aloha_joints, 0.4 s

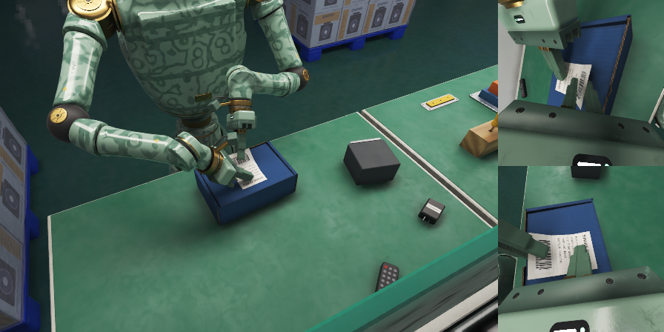R joints 66 31 -76 89 -103 56 -66, 507 -6 896, 7 72 -69, 99 4 13, 0. L joints 34 19 -58 124 38 -101 4, 436 2 908, 62 -32 -72, -77 -5 -64, 14. Torso joints 331. Base. Camera 1015 -239 1536, -62 29 -73, 43 90 -1
[0.589, 0.330, -1.020, 2.158, 0.666, -1.763, 0.074, 0.13, 1.150, 0.536, -1.327, 1.551, -1.803, 0.977, -1.156, 0.00, 0.331, 0.000, 0.000, 0.000]

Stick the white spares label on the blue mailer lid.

[0.586, 0.331, -1.011, 2.183, 0.683, -1.795, 0.083, 0.13, 1.148, 0.531, -1.333, 1.542, -1.808, 0.978, -1.157, 0.00, 0.331, 0.000, 0.000, 0.000]
